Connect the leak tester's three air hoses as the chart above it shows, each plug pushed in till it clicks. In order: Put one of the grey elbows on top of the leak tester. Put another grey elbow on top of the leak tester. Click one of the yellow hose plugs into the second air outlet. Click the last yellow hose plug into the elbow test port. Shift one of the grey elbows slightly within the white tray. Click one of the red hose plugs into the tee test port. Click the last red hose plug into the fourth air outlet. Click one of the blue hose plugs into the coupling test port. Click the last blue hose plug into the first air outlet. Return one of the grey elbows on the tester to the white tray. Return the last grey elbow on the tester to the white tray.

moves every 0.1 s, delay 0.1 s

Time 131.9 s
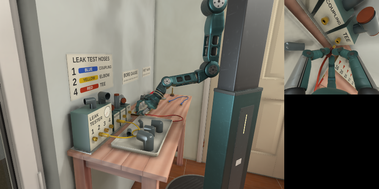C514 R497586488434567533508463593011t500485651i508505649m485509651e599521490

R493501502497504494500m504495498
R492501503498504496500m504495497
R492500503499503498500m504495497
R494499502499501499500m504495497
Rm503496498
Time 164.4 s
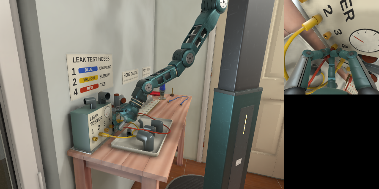C514 R469586437440572533500458591004t500487649i503502644m487508650e553505464

R491502505500500500500
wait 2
R492502505
hold
R491503505501500502500
R491503506501500503500
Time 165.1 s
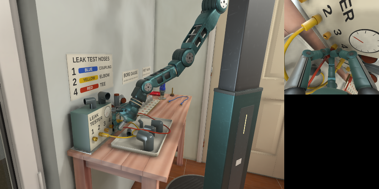C514 R469586437440573533500458591004t500487649i503502644m487508650e552504464

R491503506501500503500
R491503505
R490503505501500503500t500519489i485491490m527484480
Rt500515492i489493494m523487485
Rt500512494i493496497m518489489
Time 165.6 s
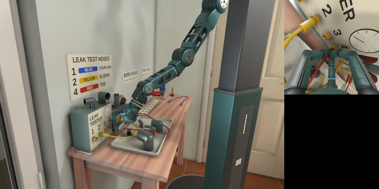C514 R469586438437569535502457590004t500487649i503502643m487508650e552504463

Rt500508496i497498500m514492492
Rt500504499i502501504m509495496
Rt500500501i507504506m504498498
R493502504
R498501501t500501500
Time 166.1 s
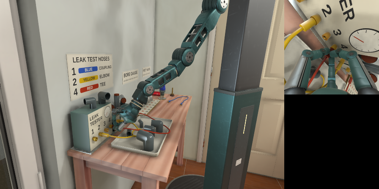C514 R468586438437569535502457590006t500486651i503502645m486508651e552504463

R502499500i499500500m502499500
R502499500t500499500i495497496m501500500
R502500500i496498496m499500500
Rt500499500
R503500500t500498500i501501500m498501500
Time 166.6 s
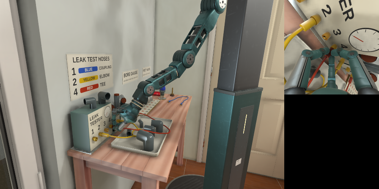C514 R469586438436569535502457590010t500484651i505503646m485509651e555506464

R505499499t500497500i503502500m498501500
R505498499t500493500i509505503m496503500
Rt500493501i511507505m496502501
Ri511506505
Ri508505504m498501501
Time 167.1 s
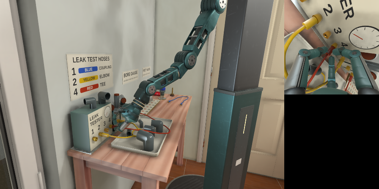C514 R470585437436569535502457590023t500477651i512507648m481511651e557507465

hold
R502496499i503502501
R506488498i502501501
R512481502500498500500
R519477512499494499500
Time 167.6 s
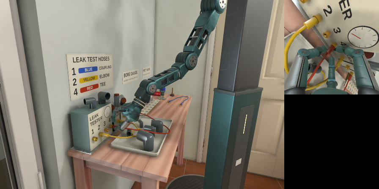C514 R472583437436569535502456590032t500475652i521512652m479512652e559509466

R524479524499490498500i499500500m501500500
R526487536499486497500t500505498i494496497m506496497
R526494544498483496500t500501500i499499500m501499500
R526496547498482496500t500502500i496498499m504498499
R527496546499482496500t500508497i490494495m510494495
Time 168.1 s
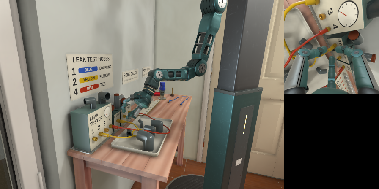C514 R484575451434573519481459589025t500478651i518510651m483510651e579519482

R528497546499482496500t500499500i500500501m500500501
R528498546500483497500t500498501i504502502m495503502
R529500546500484499500m493504503
R531503546499485502500t500499501
R533506545499487504500
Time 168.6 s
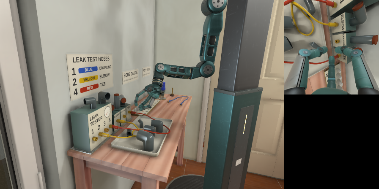C514 R500573475435576495450463578026t500478652i518510652m482510652e594521490

R534508543499489507500
R535511542498490509500
R536514541497492511500
R536517539495494514500
R538518538494495515500
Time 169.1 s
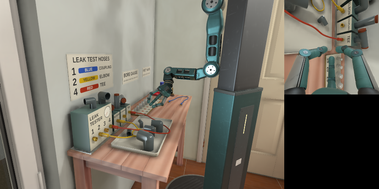C514 R518577498428565477440458568027t500478652i519511652m481511652e602520485

R538518538494495514500
R538517538495494512500
R539515539496493509500
R539512539497491505500
R539509539498490501500
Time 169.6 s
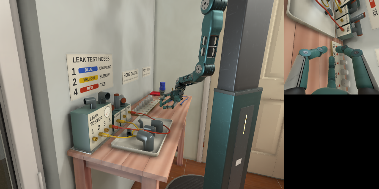C514 R539585518418542461444451567027t500478652i519511652m481511652e594520496

R540505539500489497500
R540502538502487493500
R539500537505486491500
R536498535507486489500
R533497532508487488500
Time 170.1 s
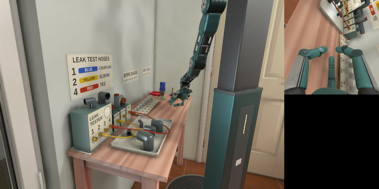C514 R560587537430546445429453552027t500478652i519511652m481511652e593513525

R531496529508488489500
R526497524507490492500
R519498517506492494500
R512499510504495496500
R505499505
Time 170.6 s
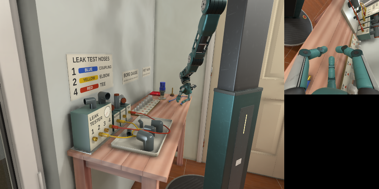C514 R576586551450563440413461531027t500478652i519511652m481511652e593508535

hold
hold
B500500499
B505500491
B515500476
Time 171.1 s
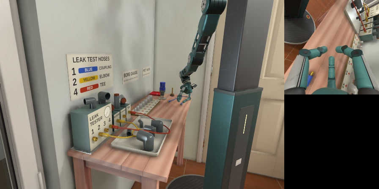C514 R577585553452565441412462529027t500478652i519511652m481511652e593507535

B525499458
B532498444
R500502504 B537498437
R501501502 B538498437
B535498441
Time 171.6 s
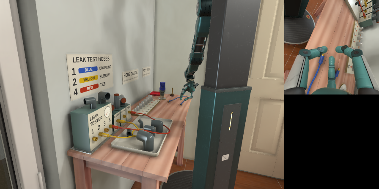C514 R586586571442565450419462544027t500478652i519511652m481511652e598507549

B529499451
B520499467
B509500484
R498499498
hold
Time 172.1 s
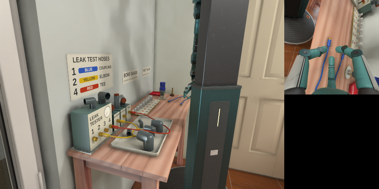C514 R595586583436565458426462555027t500478652i519511652m481511652e604507562

hold
hold
hold
R498503501500497499500
R495504499501494499500
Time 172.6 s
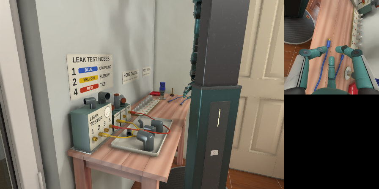C514 R594586583437565458425462554027t500478652i519511652m481511652e604507561

R492506497502490498500
R489509495502486498500
R487511496502484497500
R487512497503484497500
R488511497503485498500
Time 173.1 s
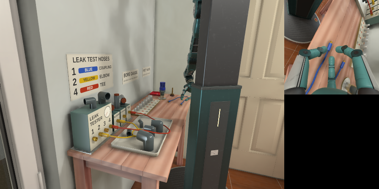C514 R589590581451569447413464534027t500478652i519511652m481511652e598507563

R489511496502486498500
R491510496502489498500
R493509495502492499500
R495509494
R497509495t500502500i498499500m502499500
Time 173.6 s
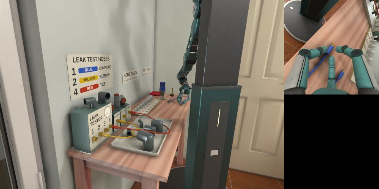C514 R585596578465572440407466513027t500478652i519511652m481511652e591507563

R499506498500500500500t500504500i496498500m503498500
Rt500504500m504498500
R499502500t500503500i496498500m504498500
R499502500t500503500i497498500m504498500
R499502500i497498498m503498498
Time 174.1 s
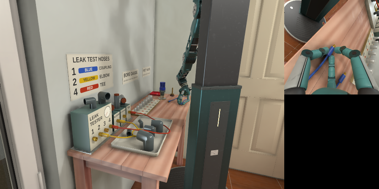C514 R584598577465572440407466513018t500483652i515508652m485509652e590506565

Rt500505497i492495495m508495495
R500503500t500509495i488493492m514492492
Ri490494494
R499503500501500500500i493496496
Ri494496497
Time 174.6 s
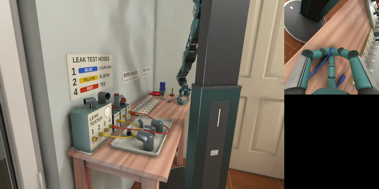C514 R584599577465572440407466513010t500485651i508505648m486508651e590504567

hold
hold
R500497500
R499489501500502500500
R497480500499506500500
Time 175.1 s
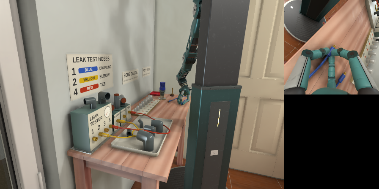C514 R584597577465572440407466513008t500485651i506503647m487508651e590506564

R494476500499510501500t500506498i502501502m508495496
R488483502497513503500t500507497i501500501m509494495
R481491505495516504500t500509496i500499500m510493494
R477495507494517505500t500510495i497498498m512492493
R477497507495517505500m511491493
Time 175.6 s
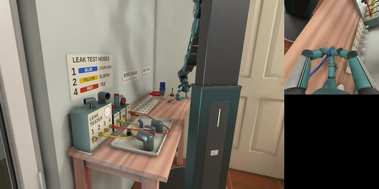C514 R577589579449568447414463535009t500485651i506503648m487508651e592510558

R477497506496518505500t500508496i499499500m509493495
R477496505496518506500t500507497i501500501m507493496
R477496504496517507500t500506497i502500501m506493496
R478496505497517506500i502500501m507493496
R479496505498517506500i501500500m506493496
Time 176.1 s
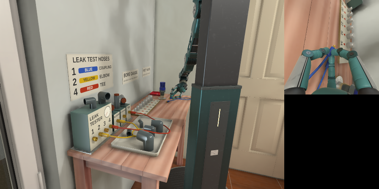C514 R563587582427557462435459564009t500484651i507504648m486508651e593508562

R481497504498515506500i500499500m506493496
R485498503498512505500t500504498i504501502m503495498
R490499502499508503500i504501502m503495498
R495499501i501501500m503495498
R498499500500501501500m503495498
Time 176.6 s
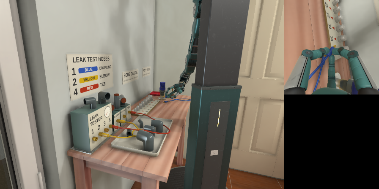C514 R555585585416550478454457577012t500484651i510506650m486508651e594511557

Rm503495498
Rm504495498
Rm504495498 B499500500
Rm504495497 B493500500
Rm504495497 B483500500
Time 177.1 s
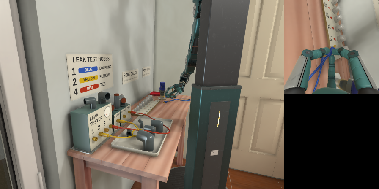C514 R555585584416550478454457578011t500484651i509505649m486508652e594511557

Rm504495497 B471500500
Rm503495498 B460500501
R501498496m503495498 B450500501
Rm503495498 B443500501
Rm503495498 B439500501
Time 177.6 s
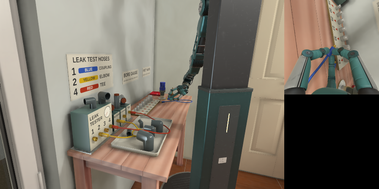C514 R559585564416550478454457578011t500484651i509505649m486508651e597511540

Rm503495498 B436500500
Rm503495498 B437500500
Rm503495498 B440500500
Rm503495498 B445500500
Rm503495498 B452500500
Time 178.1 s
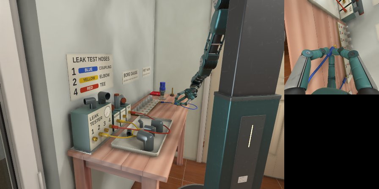C514 R565585531416550478455456578011t500484651i509505649m486508651e603511506

Rm503495498 B461500500
Rm503495498 B472500500
Rm503495498 B484500500
Rm503495498
Rm503495498
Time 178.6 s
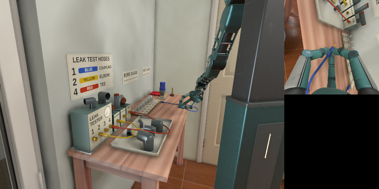C514 R568585514416550479454456578011t500484651i509505649m486508651e607511487

Rm503495498
Rm503495498
Rm503495498
Rm503495498
Rm503495498
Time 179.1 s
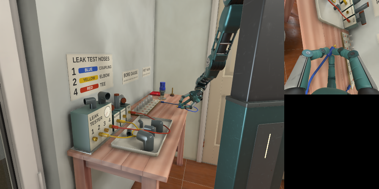C514 R568585515416550478454457578011t500484651i509505649m486508651e607511487

Rm503495498
Rm503495498
Rm503495498
Rm503495498
R497499498500501500500m503495498
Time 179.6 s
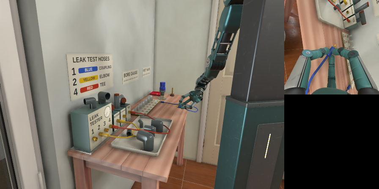C514 R568585515416550478454457578011t500484651i509505649m486508651e607511487

R489498496500503499500m503495498
R479496492500505498500m503495498
R467493488501508497500m503495498
R458491484501510497500t500505498i499500500m504494498
R453490481501512497500t500506497i498499499m505493497
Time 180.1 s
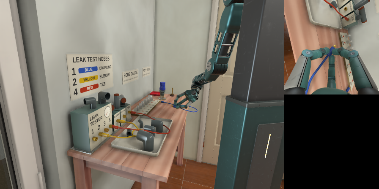C514 R557583511416553487460458581011t500484651i509505649m486508651e604516476

R452490480500513496500t500507497i496498498m507492496
R452490478498513496500t500508496i495497497m508491495
R452492477496512497500t500509496i495497497m509490494
R453494474493512497500t500510495i495497497m510490493
R456496471490512497500i497498498m510489493
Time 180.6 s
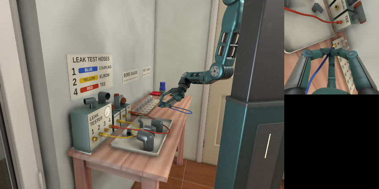C514 R531578500420560503476463590008t500485651i505503647m486508652e601520457

R459498468488512497500m510489493
R462501467486511497500i498499499m510489493
R466503466485510498500m510489493
R468504467485510498500m510489493
R469504467485510497500m510489493
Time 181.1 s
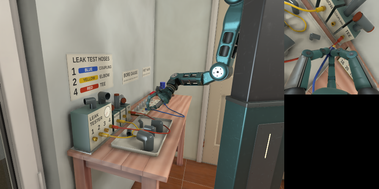C514 R510578482425566504495488599008t500485651i505503647m486508651e600520454

R469505470486509497500m510489493
R468508480489507498500m510489493
R470510490493505499500m510488493
R475509500m510488493
R484507504499501500500i499499500m510488493
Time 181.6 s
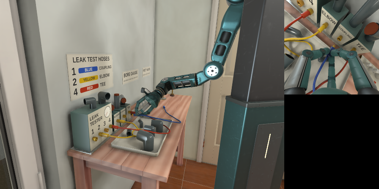C514 R494583470429570501508507599008t500485651i505503647m487508651e591519456

R493503503i501500501m508489494
Rt500507497i504502503m506491496
Ri504502502m506491495
Rm506491495
Rt500504498m503495498
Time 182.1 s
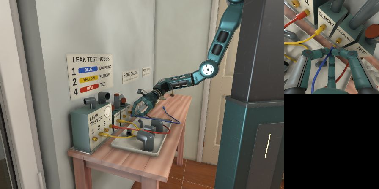C514 R491584471429570501509507599010t500485651i508505649m486508651e586518458

Rm503495498
Rm503495498
R500500500m504495498
Rm504495498
Rm504495498
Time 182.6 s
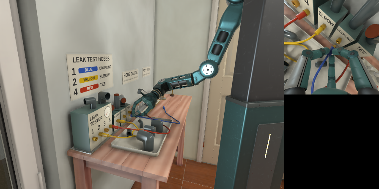C514 R491584471429570501509507599011t500484651i509505649m486508652e586518458

Rm504495497
Rm504495497
Rm504495497
Rm504495498
Rm504495498
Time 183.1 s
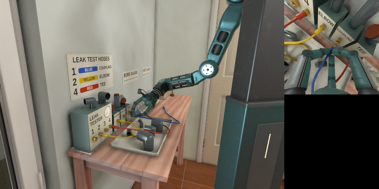C514 R491584471429570501509507599011t500484651i509505649m486508651e586518458

R499500500m504495498
R496503502m504495497
R493506503500501501500m504495497
R491506504500502501500m504495497
R492505504501502501500m504495498
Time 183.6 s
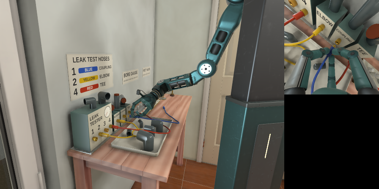C514 R489586472428569502510508599011t500484651i509505649m486508651e584517460

R493502503m504495498
R494501502m504495498
R494500502m504495497
R494500502m504495497
R496500502m504495497
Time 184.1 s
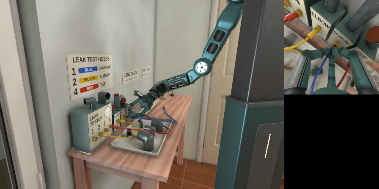C514 R485587473428569503511507599011t500485651i509505649m486508651e580515462

Rt500505498i498499499m505494497
Rt500506497i497498498m507493496
Rt500507497i496497498m508492496
Rt500511495i492496496m512489493
R497499502t500519490i483490488m522483485
R496499502t499525484i476486479m530479475
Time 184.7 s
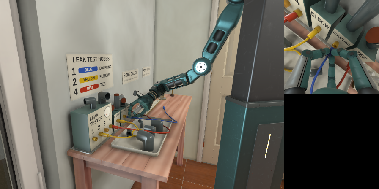C514 R485587473428569503511507599008t500485651i506504648m486508651e579515462

R495500502m530479475
R494501502i481489484m528480477
R493501503t499520488i488493492m523483482
R491500503t499516491i495497498m518485486
R489500504t499515491i497498499m518485486
